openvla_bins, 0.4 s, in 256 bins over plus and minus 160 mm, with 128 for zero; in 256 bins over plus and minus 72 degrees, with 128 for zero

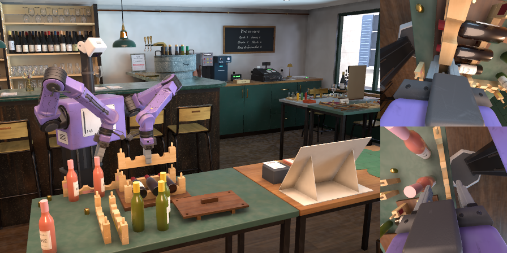R -460 155 1750, -30 95 9, -37 -20 91, 61. L -212 169 1749, 2 98 22, 34 20 -92, 24. Base. Camera 1507, -2 -98 -22

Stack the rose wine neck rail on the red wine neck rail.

128 128 128 128 128 128 165 128 128 128 128 128 128 0 128 128 128
